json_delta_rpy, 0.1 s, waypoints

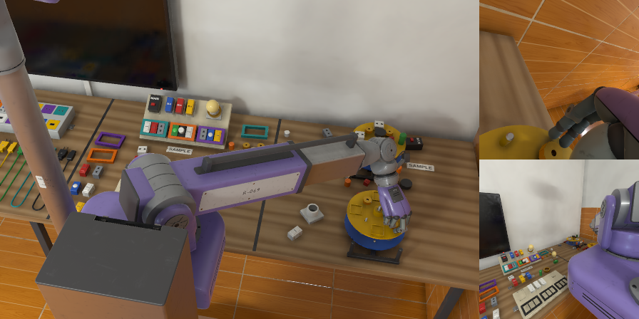R 358 -560 100, 0 1 -100, -82 -58 -1, 31, tips 15 24 121, 24 70 123, 7 70 122, -8 30 74, -18 31 67. Base. Camera -623 -305 1312, 68 13 -72, 19 -98 0

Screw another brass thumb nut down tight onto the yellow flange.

{"arm": {"position": {"x": -0.1, "y": -0.4, "z": 0.0}, "rotation": {"roll": -0.6, "pitch": -0.2, "yaw": 1.8}, "thumb": {"thumb_x": -0.4, "thumb_y": -0.6, "thumb_z": 0.1}, "index": {"index_x": 0.1, "index_y": 1.3, "index_z": -0.9}, "middle": {"middle_x": 0.0, "middle_y": 0.1, "middle_z": 0.0}, "ring": {"ring_x": -1.0, "ring_y": 1.0, "ring_z": 3.0}, "little": {"little_x": 0.0, "little_y": 0.5, "little_z": 3.0}}, "base": {"forward": 0.3, "left": -0.2, "turn_left": 0.0}}
